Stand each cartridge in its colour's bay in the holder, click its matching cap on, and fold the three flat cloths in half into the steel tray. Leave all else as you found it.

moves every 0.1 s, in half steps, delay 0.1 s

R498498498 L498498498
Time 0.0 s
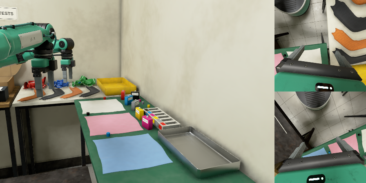C514 R413554463500600500497500600110e400511370 L396571593500600500497500600110e309537619

B503501500
B509503501
B518506503
B528509505
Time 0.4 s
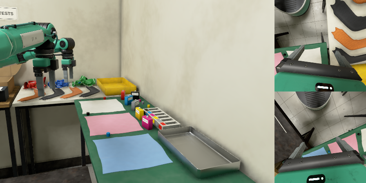C514 R417554465500600500497500600110e405511372 L401571596500600500497500600110e313537621

L502500500 B537511506
B544514506
B550516507
B554517508
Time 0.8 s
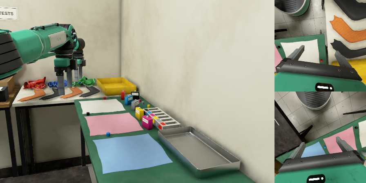C514 R435554473500600500495500600110e425512381 L416571603500600500495500600110e328537628

B558518509
B560519509
B561520510
B559519509
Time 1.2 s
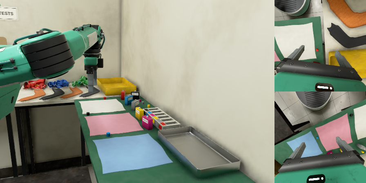C514 R463554488500600500492500600110e452511394 L440571618500600499492501600110e348537637

B557518509
B553517508
B548515507
B541513506
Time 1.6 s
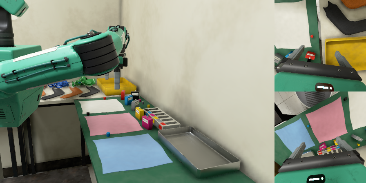C514 R482554498500600500490500599110e477511405 L456571627500600499490501599110e367537647

B533511505
B524508504
B515505503
hold
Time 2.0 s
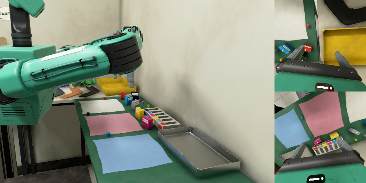C514 R493554505500600500489500599110e488511412 L465571634500600499489501599110e375537652

hold
hold
hold
hold
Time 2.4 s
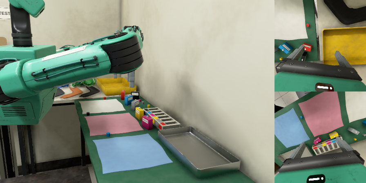C514 R493554505500600500489500599110e489511412 L465571633500600499489501599110e376537652

hold
hold
hold
R501502496500504500500
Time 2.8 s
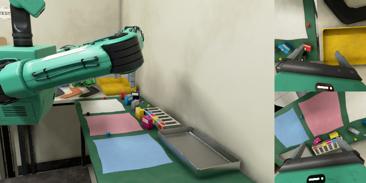C514 R493554505500600500489500599110e489511412 L465571633500600499489501599110e376537652

R507508495500512500491
R511514494500520500500
R515520492500528500483
R518524491500532500500
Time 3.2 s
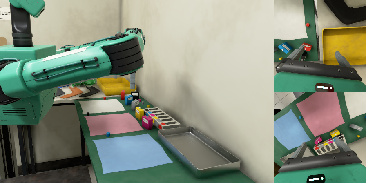C514 R495558504500600499503501600093e489513411 L465571634500600499489501599110e376537652

R520524491500534498493
R520524489500534498500
R520524489502534500492
R520526491502534500500
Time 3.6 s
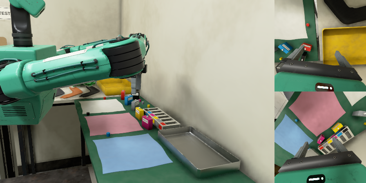C514 R501564502500600500532500595078e489515409 L465571633500600499489501599110e376537652

R520526491500534500493e501506496
R520524491500534498500
R520524491500534498492
R518524489500534500500
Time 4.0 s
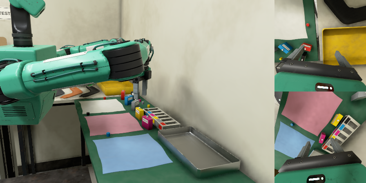C514 R505569501500600500552500585063e489517408 L465571634500600499489501599110e376537652

R520524489500536500493
R520526491500536500500
R520526491500534498492
R520528491500534498500
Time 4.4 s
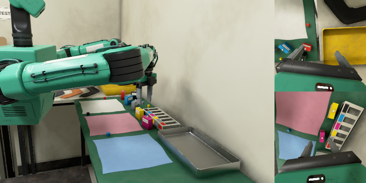C514 R509575499500600500573500568048e490520407 L465571634500600499489501599110e376537652

R518532491500532500500e502510500
R513538492500524500500
R507538493500514498500
R503528496502506498500
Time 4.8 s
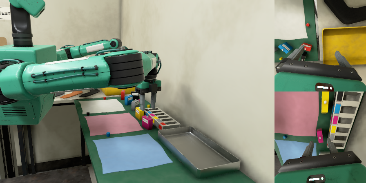C514 R513584498500600500585500553048e490523407 L465571634500600499489501599110e376537652

R500514498502502500497
R498506498500500500497
hold
hold
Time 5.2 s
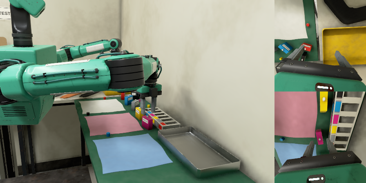C514 R513586498500600500585500553045e490524407 L465571634500600499489501599110e376537652

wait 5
R496496497
hold
hold
hold
R498504498
R499510496500500500497
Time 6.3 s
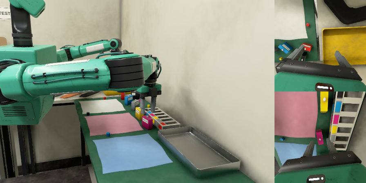C514 R513585498500600500585500553045e490524407 L465571634500600499489501599110e376537652

R499520496
R498526498500500500497
R498530498
R500528498
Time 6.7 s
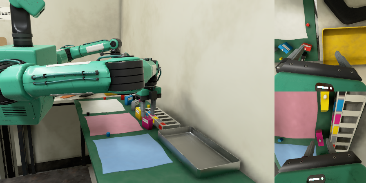C514 R513591498500600500585500553040e491527407 L465571633500600499489501599110e376537652

R498522498
R498512498
R498504498
hold
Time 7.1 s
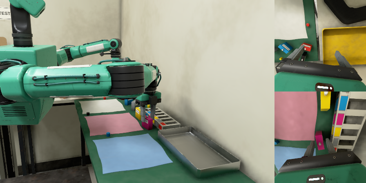C514 R513595497500600500585500553040e491529407 L465571633500600499489501599110e376537652

hold
R498498498500500500495
hold
hold
R498498498502500500495
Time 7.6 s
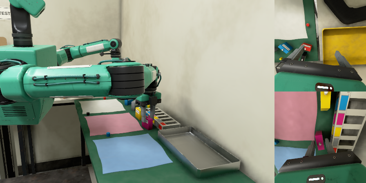C514 R513595497500600500585500553035e491529407 L465571634500600499489501599110e376537652

hold
R498500498500500500495
hold
R498498500500500500495
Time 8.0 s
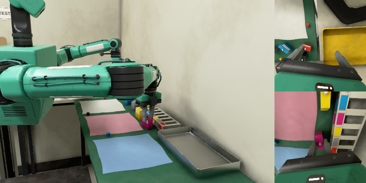C514 R513595497500600500585500553025e491529406 L465571633500600499489501599110e376537652

hold
R498498498500500500495
hold
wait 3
R498488498
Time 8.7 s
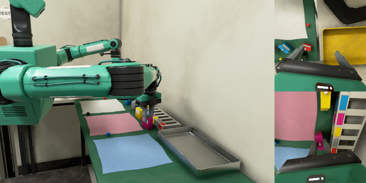C514 R513595497500600500585500553021e491529407 L465571634500600499489501599110e376537652

R498476498e499486504
R498460500e498476502
R500446500500498500500e497472504
R503444505500490500500
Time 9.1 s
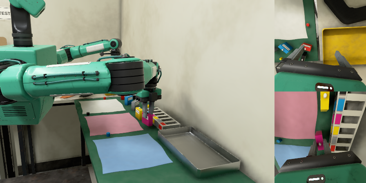C514 R513586498500600500584500554021e490525407 L465571634500600499489501599110e376536652

R506452511500480500500
R510472516500472500500
R513486520500466500500
R515496522498464500500
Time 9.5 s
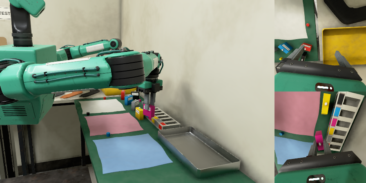C514 R515581501499600500572500569021e491523411 L465571634500600499489501599110e376536652

R515498522498466500500
R513498522500466500500
R513498520500464500500
R515498521498464500500e503502533
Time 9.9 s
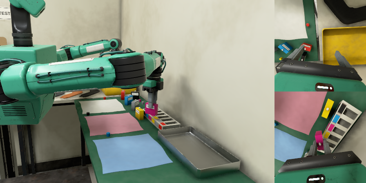C514 R519581506499600499551501586021e492524417 L465571633500600499489501599110e376536652

R515498521498466498500e503498535
R513498522500466498500e503502533
R513498520500464500500e503506533
R515498521500464500500e503504535
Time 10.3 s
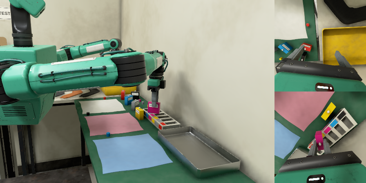C514 R522581512500600498526502596021e492524423 L465571634500600499489501599110e376537652

R515498521500466500500
R513498520498466500500
R513498520498464500500
R515496522500464500500
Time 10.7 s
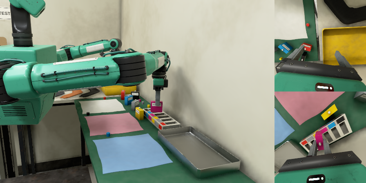C514 R526581517500600497496503600021e493525430 L465571634500600499489501599110e376537652

R515496521500466500500
R513500520498466498500
R513504520498466498500
R510514516500474500500
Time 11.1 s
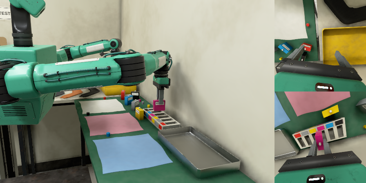C514 R529581522502600496471504596021e492526437 L465571634500600499489501599110e376537652

R505522509500484500500
R502518502
R498510498
R498504498
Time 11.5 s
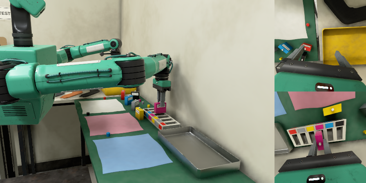C514 R530585523502600496467504594021e493529438 L465571633500600499489501599110e376537652

hold
hold
hold
R498498498502498500500
R498500500
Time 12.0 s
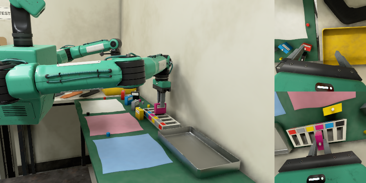C514 R530585523502600497467504594021e493529438 L465571634500600499489501599110e376537652

R498502502504500503500
R498502502506500503500
R500502500
R500500500502500502500
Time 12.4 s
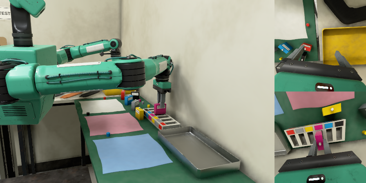C514 R530586524500600499466501594021e493530438 L465571634500600499489501599110e376537652

hold
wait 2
R498498498
R498500498
R498502498
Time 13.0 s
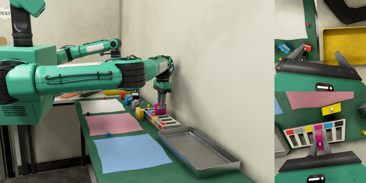C514 R530587524499600500466500594021e493531438 L465571633500600499489501599110e376537652

R498504498e498496502
R498506498e498496502
R498506498e498506500
R498508498
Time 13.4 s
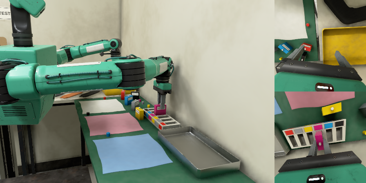C514 R530588524500600500466500594021e493530438 L465571634500600499489501599110e376537652

R496512497
R496514499
R496514497
R498512498
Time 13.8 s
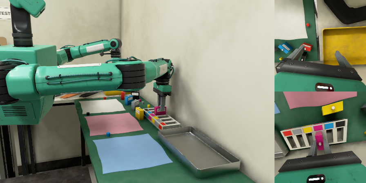C514 R530591524500600500466500594021e493532438 L465571634500600499489501599110e376537652

R498512498
R496508497
R496504497
hold
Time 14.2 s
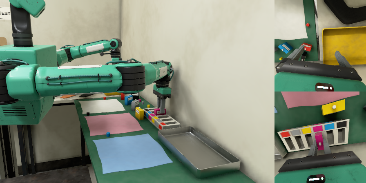C514 R530593524500600500466500594021e493533438 L465571633500600499489501599110e376537652

hold
R498504498500500500510
R498504498500500500508
hold
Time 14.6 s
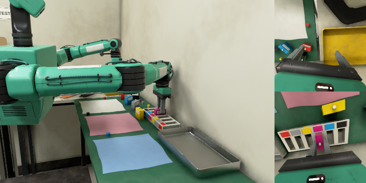C514 R530594524500600500466500594029e493534438 L465571633500600499489501599110e376537652

hold
hold
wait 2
R498490498
R498478498
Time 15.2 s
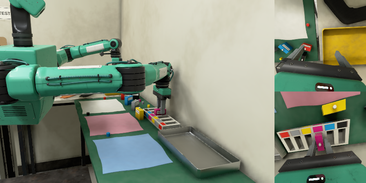C514 R530594524500600500466500594029e493534438 L465571633500600499489501599110e376537652

R498464498
R496454497500502500500
R492454499500510500500e497472506
R486460500500520500503
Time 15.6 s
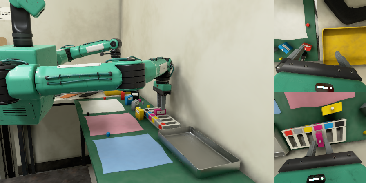C514 R530585524500600500469500595029e493529438 L465571633500600499489501599110e376537652

R480476501500528500500
R478490501500534500500
R478496501502536500500
R476498500502536500500
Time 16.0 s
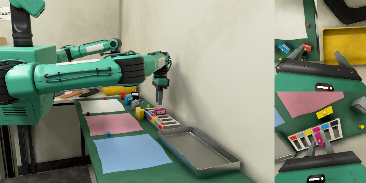C514 R526582525500600500490500599032e493527437 L465571634500600499489501599110e376537652

R476498500500538500500
R476498500500538500503
R478498501500536500500e499490504
R478498501500536500500
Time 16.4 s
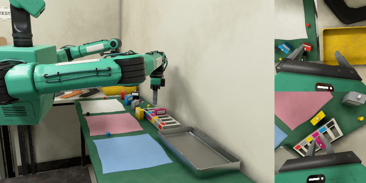C514 R521582525500600500518500598035e492526436 L465571634500600499489501599110e376537652

R478498501500536500500
R476498500500536500500
R478498501500536500500
R478498501502536500503
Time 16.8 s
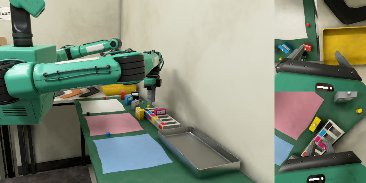C514 R516582526500600500547500588035e492524435 L465571633500600499489501599110e376537652

R476498500502536500500
R475498502500536500503
R475498502500536500500e497488504
R476498500500536500500e498488502
